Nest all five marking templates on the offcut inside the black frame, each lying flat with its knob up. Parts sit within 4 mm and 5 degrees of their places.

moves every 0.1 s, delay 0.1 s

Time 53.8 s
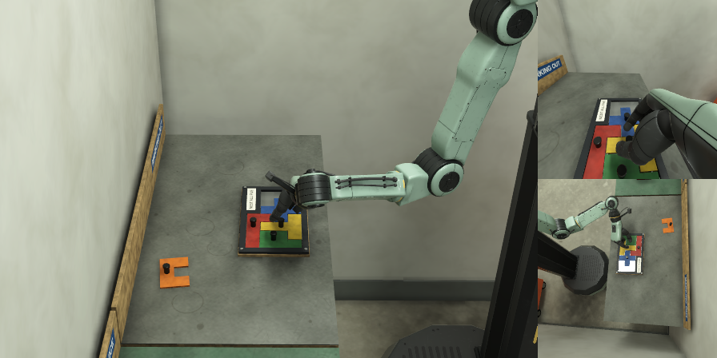C535 R506821672451585518535500594012t520534648i521578650m508553581r487550572e604786666

R468497482500482502500t499498500i499502499m500498505r500499506
R467499482500481502500r500498505
R467500482500481502500i500501500m500500503
R467500482500481503500t500499500m500501502
R467500482500480503500
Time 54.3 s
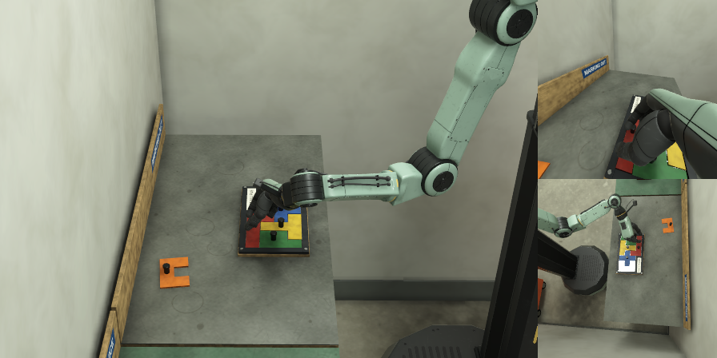C535 R487820661446584501501500600014t519532648i520580650m508551587r487548579e600784664

R466501482499480502500m500501502
R466500482499481502500m500501502
R466500482499481502500
R466501482499481502500
R466500482499481503500
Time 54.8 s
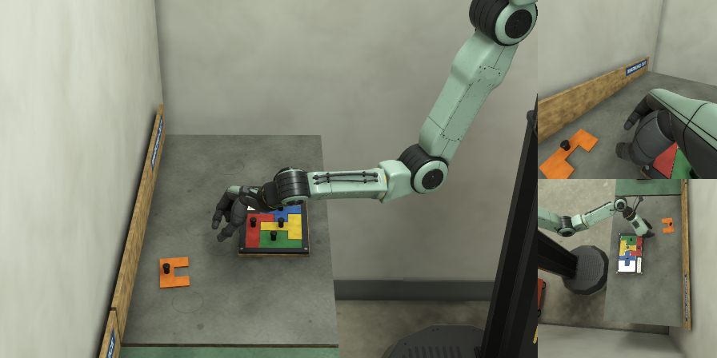C535 R469820650447583481465500594015t519532648i521580650m508552590r487548579e594782664

R466500483498481503500
R466500483498481502500
R467500483498481501500
R468501484498482501500
R472502486499485502500
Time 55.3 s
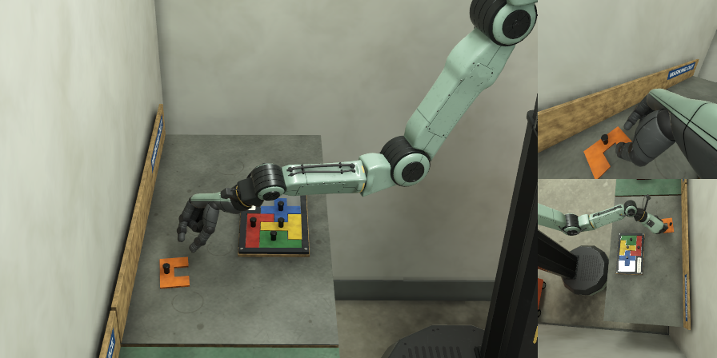C535 R452820641454581463437500578015t519532648i521580650m508552590r487548579e583777664

R476504488499487502500
R481507490499489501500
R486510493499492501500
R492511496499496500500
R496510498499498500500
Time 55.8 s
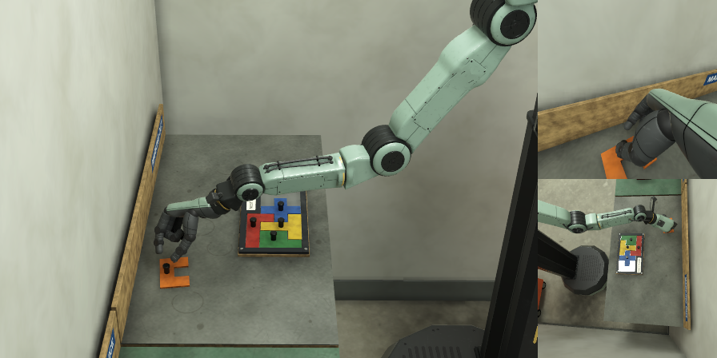C535 R440823634463579452421500561015t519532648i521580650m508552590r487548579e571770664

R499507499
R501504500
R500501500
hold
hold
hold
